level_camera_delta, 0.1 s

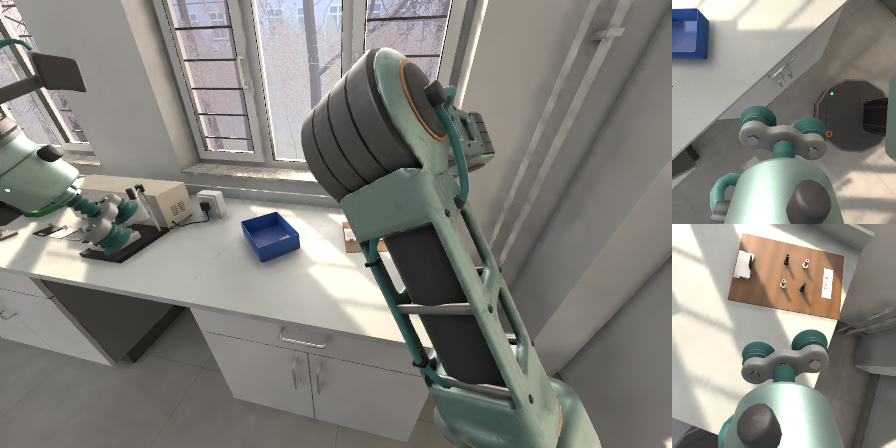R 196 283 564, -2 78 63, 88 -28 37, 40. L -241 138 222, 34 87 36, 41 20 -89, 40. Camera 555, 0 52 85, 100 0 0

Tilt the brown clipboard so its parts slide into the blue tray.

R477531540496504502500 L501500500
